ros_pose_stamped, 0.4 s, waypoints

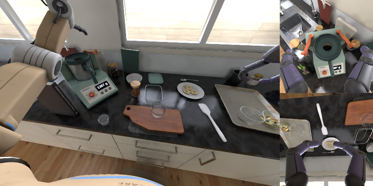R 484 -322 344, 17 0 -98, 0 100 0, 34, tips 0 -26 130, 0 25 130. L 590 570 427, 42 57 -71, 80 -60 0, 126, tips 0 96 131, 0 -96 133. Base. Head 14 43. Camera 99 21 560, 70 18 -69, 25 -97 0
right_pose: {position: {x: 0.4837, y: -0.3220, z: 0.3442}, orientation: {x: 0.000, y: 0.996, z: 0.002, w: 0.087}}
right_gripper: {position: 0.0344}
right_thumb: {thumb_x: 0.0000, thumb_y: -0.0260, thumb_z: 0.1302}
right_index: {index_x: 0.0000, index_y: 0.0250, index_z: 0.1304}
left_pose: {position: {x: 0.5896, y: 0.5704, z: 0.4266}, orientation: {x: -0.825, y: -0.414, z: -0.342, w: 0.174}}
left_gripper: {position: 0.1261}
left_thumb: {thumb_x: 0.0000, thumb_y: 0.0960, thumb_z: 0.1311}
left_index: {index_x: 0.0000, index_y: -0.0960, index_z: 0.1326}
base: {forward: 0.0000, left: 0.0000, turn_left: 0.000}
head: {pan: 0.250, tilt: 0.752}

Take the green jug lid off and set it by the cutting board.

right_pose: {position: {x: 0.4839, y: -0.3213, z: 0.3443}, orientation: {x: 0.000, y: 0.996, z: 0.001, w: 0.087}}
right_gripper: {position: 0.0346}
right_thumb: {thumb_x: 0.0000, thumb_y: -0.0263, thumb_z: 0.1299}
right_index: {index_x: 0.0000, index_y: 0.0252, index_z: 0.1309}
left_pose: {position: {x: 0.6057, y: 0.5910, z: 0.3650}, orientation: {x: -0.811, y: -0.407, z: -0.375, w: 0.190}}
left_thumb: {thumb_x: 0.0000, thumb_y: 0.0959, thumb_z: 0.1311}
left_index: {index_x: 0.0000, index_y: -0.0961, index_z: 0.1329}
base: {forward: 0.0000, left: -0.0002, turn_left: 0.000}
head: {pan: 0.247, tilt: 0.751}
